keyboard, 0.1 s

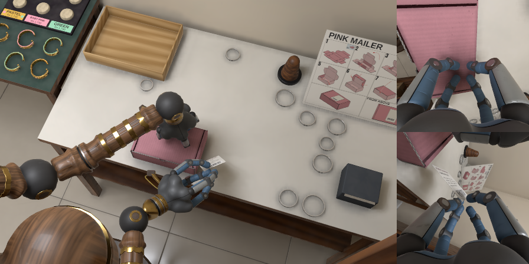R 17 1333 454, 76 28 59, 52 -80 -29, 15, tips 0 -10 180, 24 1 179, 0 25 179, -12 3 179. L -82 1412 635, 4 99 16, -42 -13 90, 32, tips 0 26 179, 25 2 178, -2 -25 178, -26 0 179. Base. Camera 2301, -1 91 41, 100 1 0

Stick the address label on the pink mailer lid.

R> d1 x2 L> a2 r5 s5 z3 middle 1 0 0
